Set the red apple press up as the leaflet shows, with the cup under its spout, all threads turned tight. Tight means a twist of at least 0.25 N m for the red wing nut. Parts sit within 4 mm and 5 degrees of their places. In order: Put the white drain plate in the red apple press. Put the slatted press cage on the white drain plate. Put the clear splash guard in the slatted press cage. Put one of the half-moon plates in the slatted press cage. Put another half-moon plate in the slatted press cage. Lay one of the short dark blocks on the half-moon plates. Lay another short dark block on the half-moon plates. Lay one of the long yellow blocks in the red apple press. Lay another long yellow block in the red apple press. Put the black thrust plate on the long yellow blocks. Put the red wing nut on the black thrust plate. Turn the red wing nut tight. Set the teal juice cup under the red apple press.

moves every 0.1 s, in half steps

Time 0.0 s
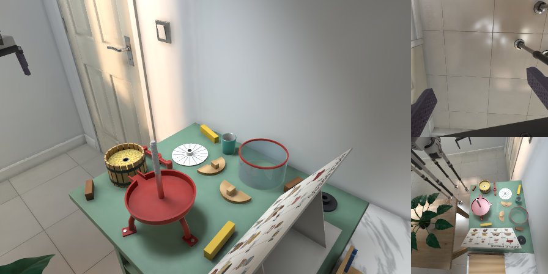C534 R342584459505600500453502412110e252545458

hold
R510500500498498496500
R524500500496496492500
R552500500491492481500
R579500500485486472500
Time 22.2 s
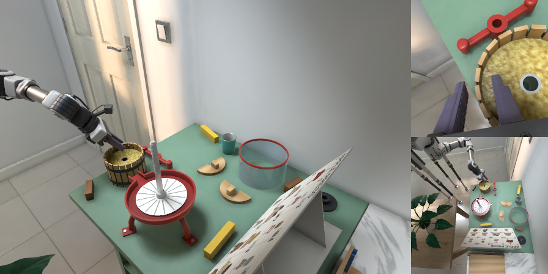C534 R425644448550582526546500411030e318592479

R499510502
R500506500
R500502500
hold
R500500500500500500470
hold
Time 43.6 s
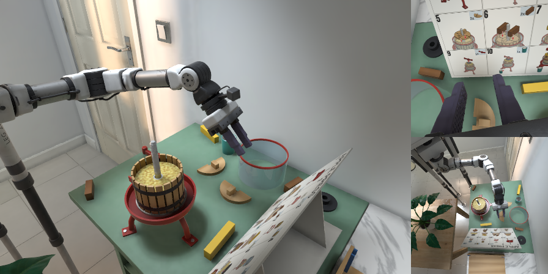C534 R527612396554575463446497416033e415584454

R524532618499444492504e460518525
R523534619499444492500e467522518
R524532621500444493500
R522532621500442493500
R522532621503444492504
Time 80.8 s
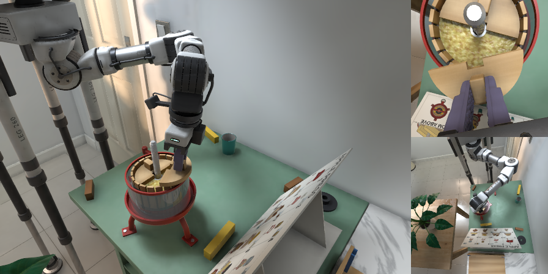C534 R485607376483598506532499595015e483559461

R457500506500566500500e499484492
R462500505502558501500e498486489
R473500503500544503500e495470494
R482500502499530502500e495472497
R490498500500514500500e498490499
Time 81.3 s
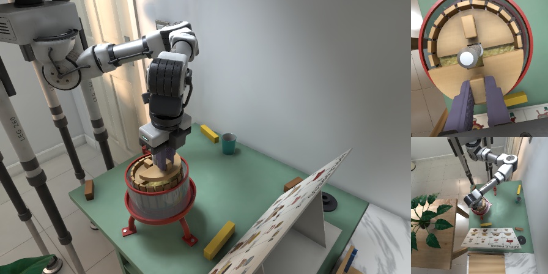C534 R477607377486598512567500575015e482553459

Re500498500
R500500500
hold
hold
R499500502
R498502503
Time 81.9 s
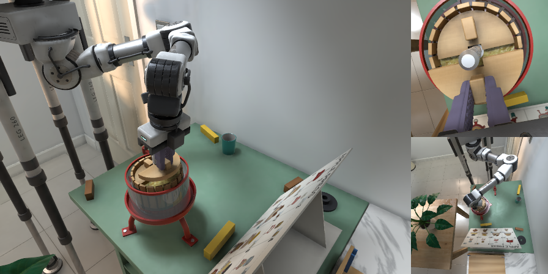C534 R477607377486598513567500574015e482553459

R497502505498502499500
R495506507
R497510505
R498516503
R499522502
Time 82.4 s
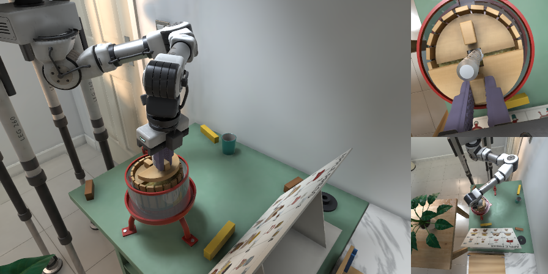C534 R476609378487598512568500574015e482554461

R500526500
R500526500
R500524500
R500522500
R500518500
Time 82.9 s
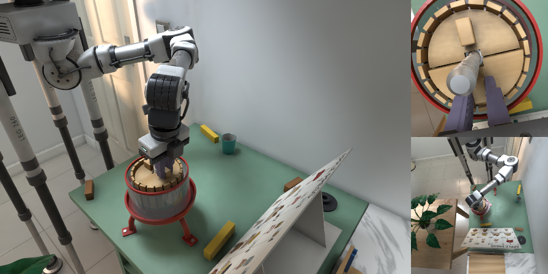C534 R476616378487598512567500574015e483557461

R500514500
R500508500
R500504500
hold
hold
R500502500500500500512
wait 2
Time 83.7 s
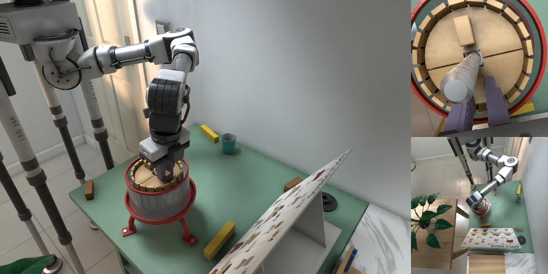C534 R476617378487598512567500574015e483558461

hold
hold
hold
R500496500
R500490500
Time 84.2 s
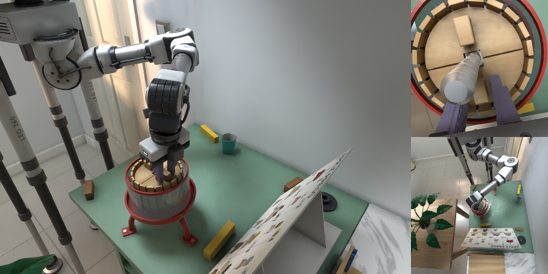C534 R476617378487598512568500574027e483558461

R500478500
R501462498
R502448497
R503440495
R505444496
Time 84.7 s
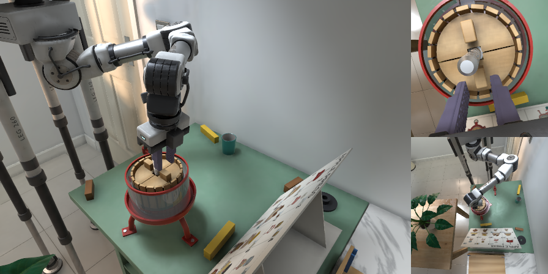C534 R476606378487598512567500574027e482553460

R505458496
R502476497
R501490498
hold
hold
hold
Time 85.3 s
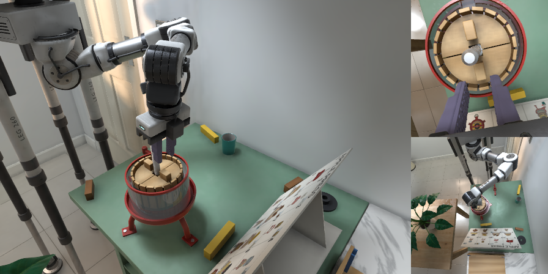C534 R477601377487598512567500574027e482550460

R508504503502492501503
R519510508500482503506
R534518517502466504500
R547524524504454505505
R558530529504442508500
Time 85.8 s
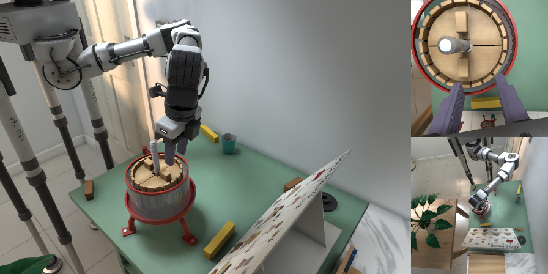C534 R485605381481598510546500589038e482552463

R566532532503436510506
R570534533503432510500
R570532530502432511505
R570534530500432510500
R570534530499432509505
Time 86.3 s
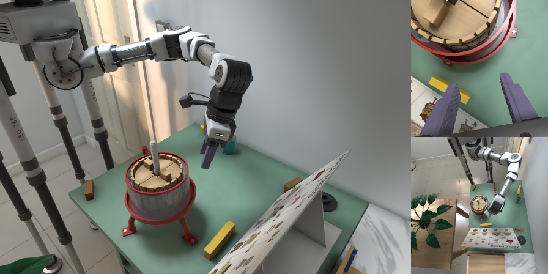C534 R502614389469595497488500599054e481558471

R570534530499432509500e493520537
R571532528496432509506e494518533
R571532528496432509500
R572534530494432508505
R573532528493434507500
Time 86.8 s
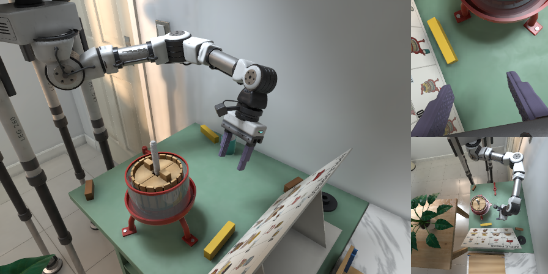C534 R520623397470592475434499575065e480564479

R575534529493434507506
R576532527492432504500
R578534529492432504506
R578532531490432503500
R578534531490432503505
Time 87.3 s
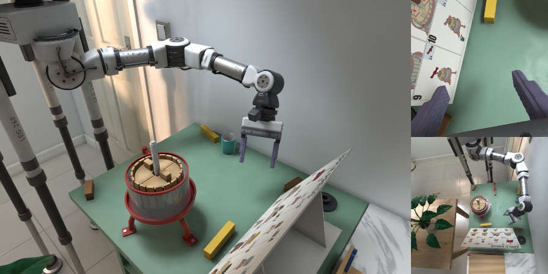C534 R539631404487589455403499525082e478571487

R578532531490432500500
R580532530490432500505
R582532534490432497500
R580532535490434497505
R574530533491438496500
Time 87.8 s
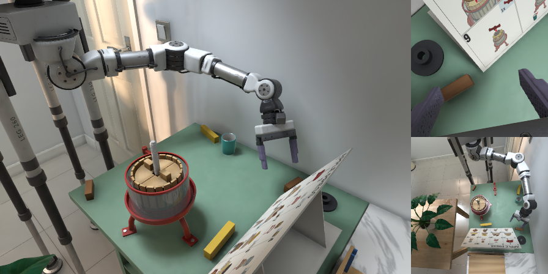C534 R557639412514585449404499472092e475575492

R567526530493444495500
R548520522495458497500
R532512513497472498500
R515506506
hold
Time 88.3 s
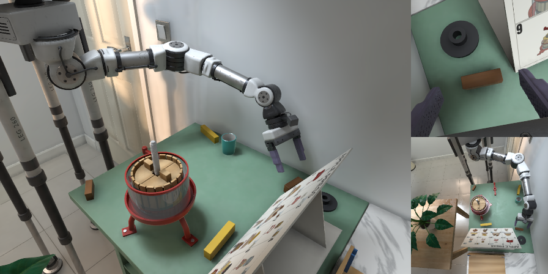C534 R568643417532583453418499443092e475576492

R502500501
hold
R500500500
R500504497500500500486
R503510495
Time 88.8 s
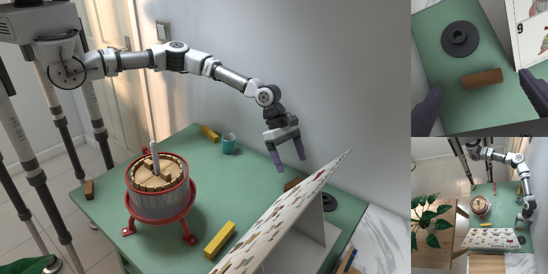C534 R568644417532583453418499443092e476576491

R507522490500498500500
R510536483
R512546479500498497500
R513550482
R510548485
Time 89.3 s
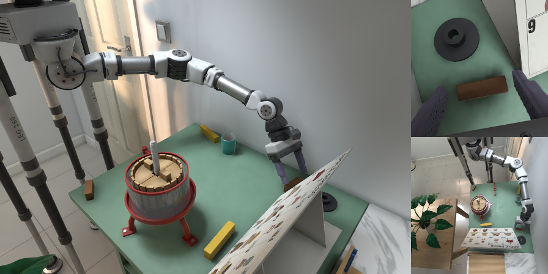C534 R571654413533582453419500442078e477581486

R507540490
R503530495
R503520500
R500512500
hold
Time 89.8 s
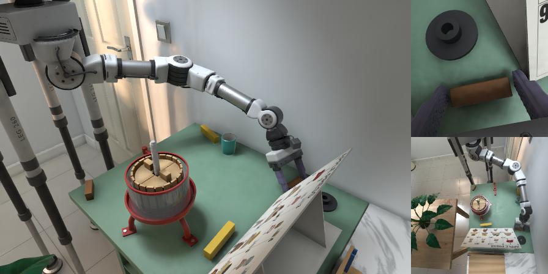C534 R572660412533582454419500442078e478586483

hold
hold
R500498500500500500478
R500500500
hold
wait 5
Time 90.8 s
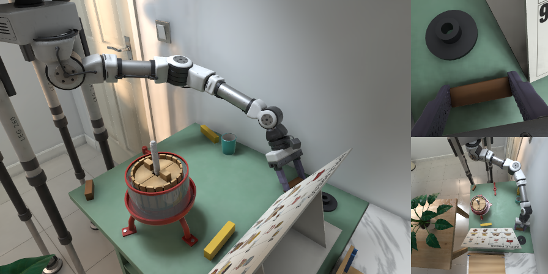C534 R572660412533582454419500442067e478586483

R500494500
R499486502
R494470505
R486456510
R472436519
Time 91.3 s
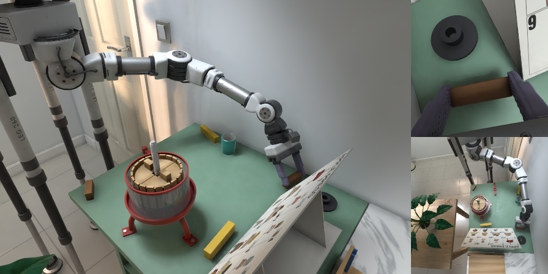C534 R570653413533582454419500442067e477582486

R457420526
R446408535
R439404537e464420568
R436404538e455420566
R434406534500502503500e453430560
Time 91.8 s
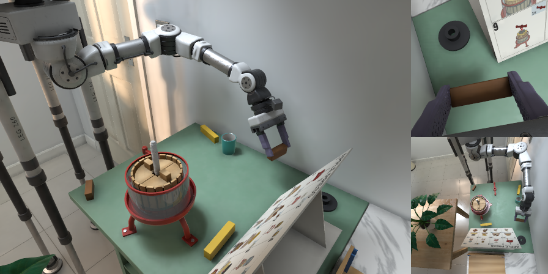C534 R556630422534582454419500441067e469564503

R429418520500512503500
R420428502499522502500
R406450477500536500500
R395464457500548500500
R387476444500558503500
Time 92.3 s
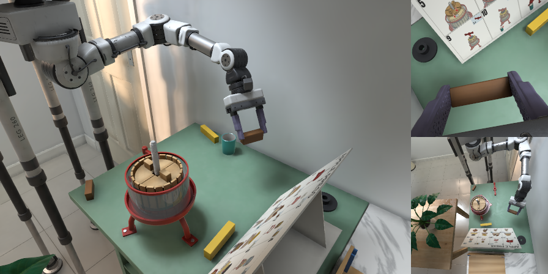C534 R536616419523582448408500461067e460557513

R385480440500560503500
R384482439499562502500
R382480438499562502500
R383480441499562502500
R383482441499562502500
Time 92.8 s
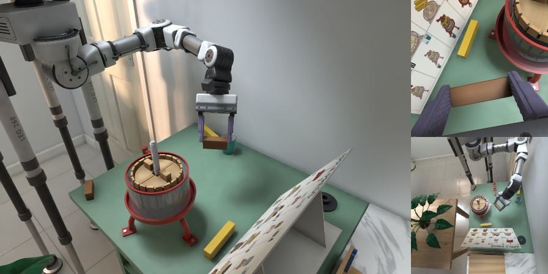C534 R504610403489582444402499517067e461561512

R383482444499562502500
R385480445500560500500
R396482450502556501500
R408484457502550501500
R432490468499536502500
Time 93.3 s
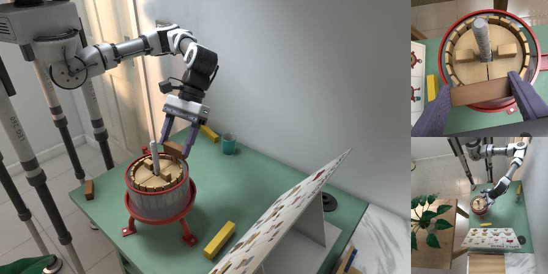C534 R478606390464582455421499561067e469562502

R453494479499524502500
R478496489500512500500
R492498497500504500500
hold
R502500501
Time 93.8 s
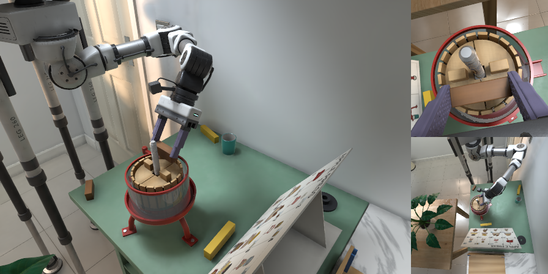C534 R474605389461582458426499567067e471563499

hold
hold
R501504498
R500508497
R500514497
R498518499e500502500
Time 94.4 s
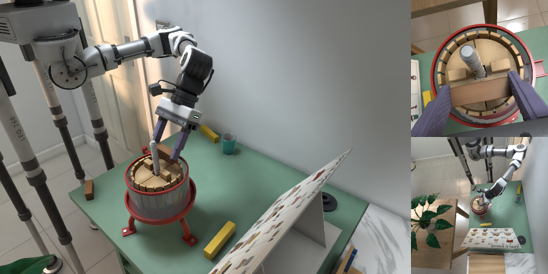C534 R474606388461582458426499567067e471564499

R500520500e500502500
R500520500
R500520500
R500518500
R500516500
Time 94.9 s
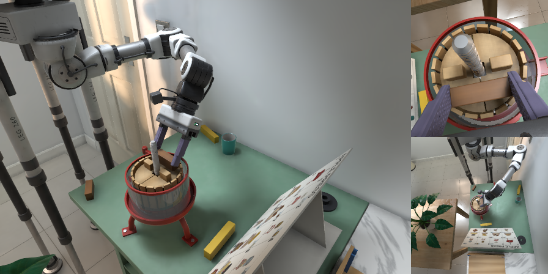C534 R474611388461582458426499567067e471565499

R500512500
hold
R500502500
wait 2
R500502500500500500510
hold
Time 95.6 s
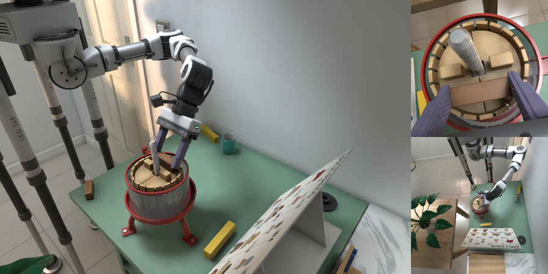C534 R474613388461582457426499567067e471566499

hold
hold
hold
hold
R500496500
R500488500
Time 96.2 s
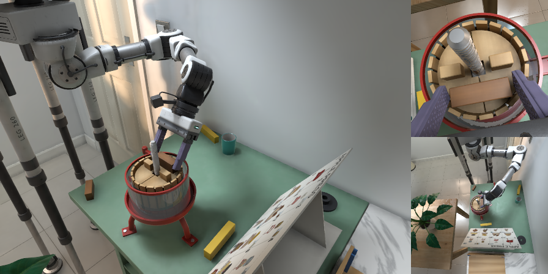C534 R474613388461582458426499567077e471566499

R503476502
R505460506
R507448510
R514440515
R516446516
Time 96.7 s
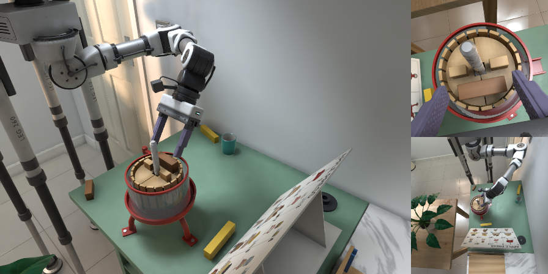C534 R476603390461582458426499567077e471562500

R512460514
R507476507
hold
R502498501
hold
hold
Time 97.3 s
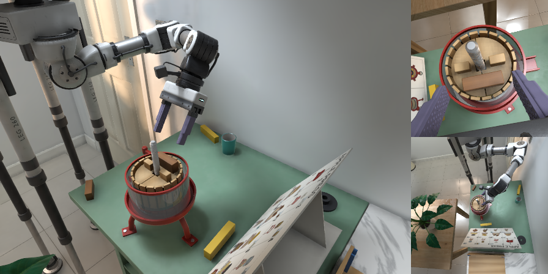C534 R478597392461582458426499567077e470559500

R489504509499504502500
R476510520498506503503
R458518539495510504500
R440526556493514507507e464534553
R424532569491518509500
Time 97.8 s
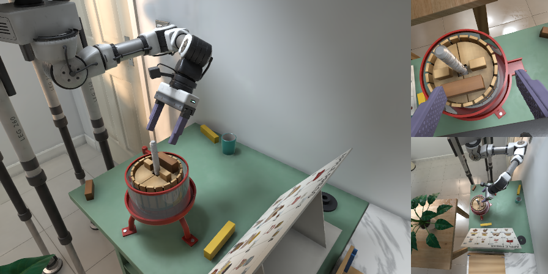C534 R470600399456579458430499572084e466564508

R415536574492520511504
R412542568492522511500
R411550557492522511503
R408560535492522511500e462558529
R407566520493522513504e473554517
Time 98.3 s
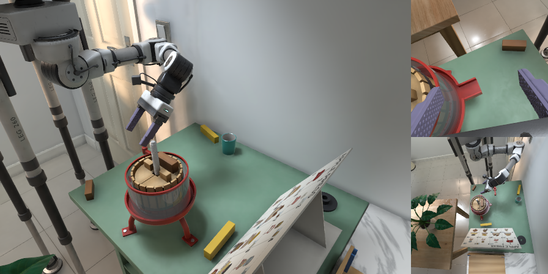C534 R447612413442571460444500583091e453579521

R407572507495522514500e485556504
R407576500493522513503e491558496
R406578497493520513500
R409576497495520514503
R415570498496520512500
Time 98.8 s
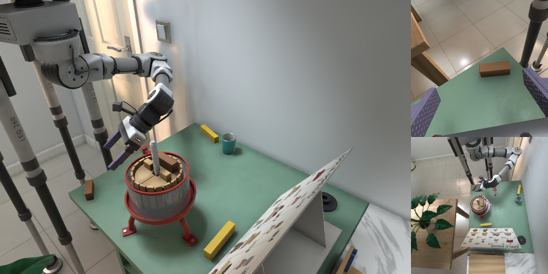C534 R423631414427561469461500592101e450594520

R425562498496518512500
R444546499497512508500
R464530499499508504500
R483514500
hold
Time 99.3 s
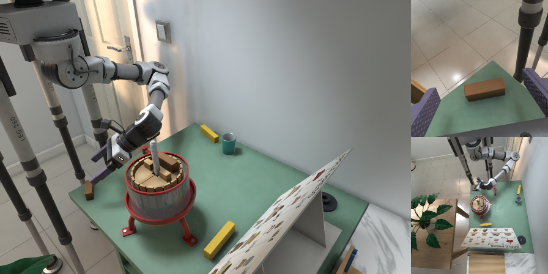C534 R410641413421556475470500595101e450602517

R500500500500500500500
hold
hold
R496506499500500500487
R490516497
R480528493
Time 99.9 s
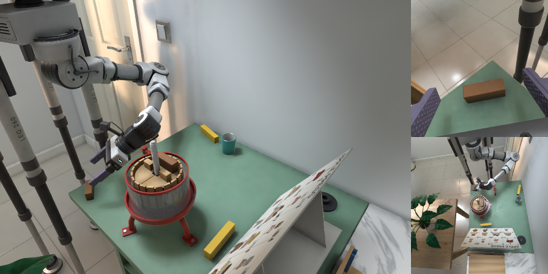C534 R409643413420556476470500596099e450602517

R473538490
R468546490
R471548492
R480544493
R489538495e492520497
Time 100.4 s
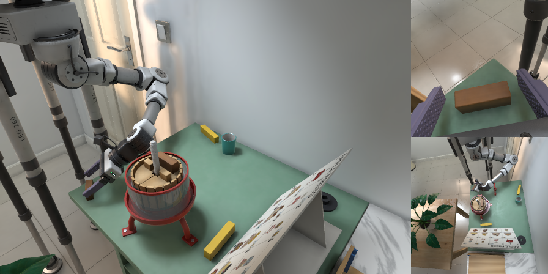C534 R402654410420555476471500596088e450607514

R497526498
R499516502
R500508500
hold
R500500500
R502500501500500500469
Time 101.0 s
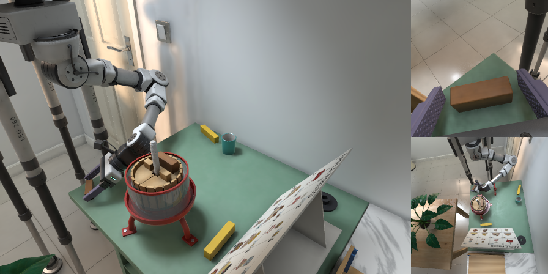C534 R402657410420555476470500596088e449610514

hold
R500500500
hold
hold
hold
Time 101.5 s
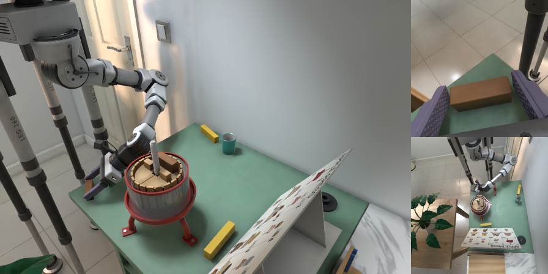C534 R402657410420555476470500596069e449610514

hold
hold
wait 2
R500494500
R501486498
R507472497498498499500
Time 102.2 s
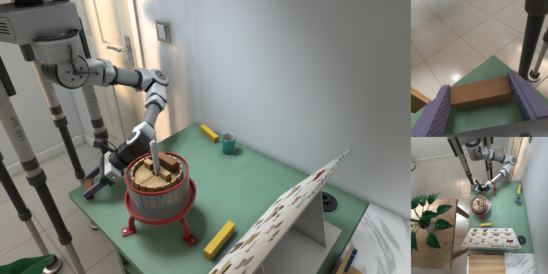C534 R402656410420555476470500596067e449609514

R515456496500496500500
R531436495499494502500
R544422490499490502500e504476508
R556410483499488502500e508476506
R561404480500488500500e517472500
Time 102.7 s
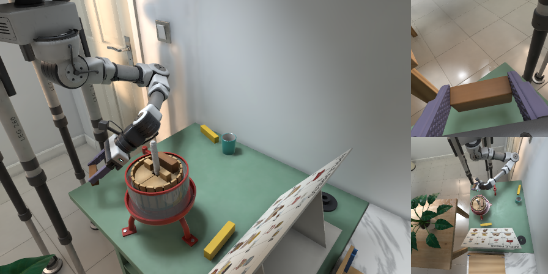C534 R412637408423555469463500593067e450603516

R565402475500488500500
R564402469499490502500
R563404464499490502500
R563404459499490502500
R564406455499490502500
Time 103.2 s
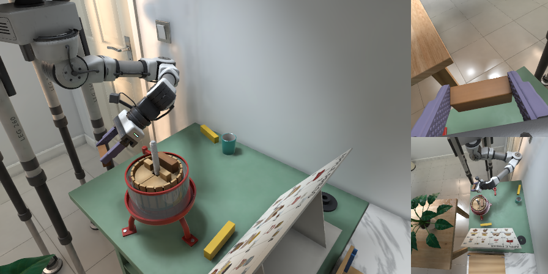C534 R429613400426556463455500589067e459594511

R564410452499490502500
R563420442500484500500
R564430430500478500500
R566444417499472502500
R567458410497470500500e533462457
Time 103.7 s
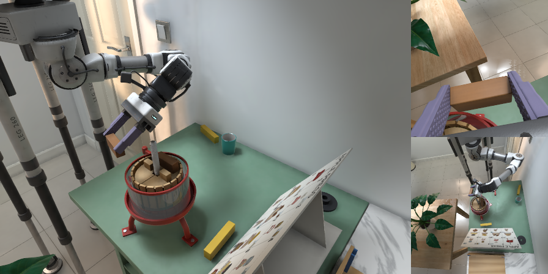C534 R445595383433555451441499580067e470584500

R566480422497470500500
R566502442500472500500
R561530473500478500500
R552550496500484500500
R537550510
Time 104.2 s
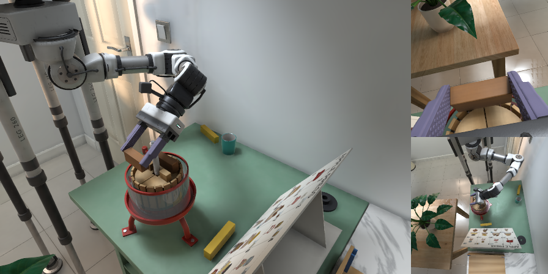C534 R460601374443555439427499568067e473582495

R525536510500496500500
R513518507
hold
hold
hold
R500504500
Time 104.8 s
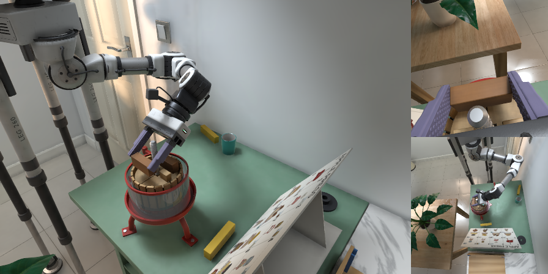C534 R462604375444555439426499567067e472585497

R502506501
R502512501501500498500
R502516504
R500520503
R502522501
